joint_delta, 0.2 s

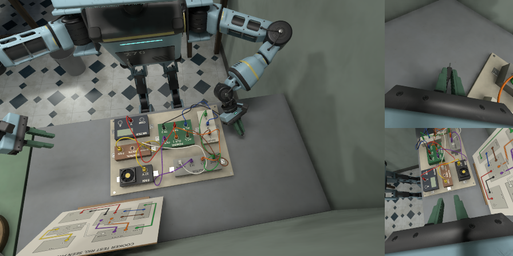R joints 136 62 -93 82 -51 90 -64, 529 -333 296, 0 57 -82, 100 -1 0, 25. L joints 121 66 -120 127 27 -77 -72, 506 380 53, 62 36 -69, 49 -87 -1, 11. Torso joints 396. Base. Camera 838 93 932, -40 7 -91, 16 99 0

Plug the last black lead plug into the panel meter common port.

L509504506506511494490489 B500500500
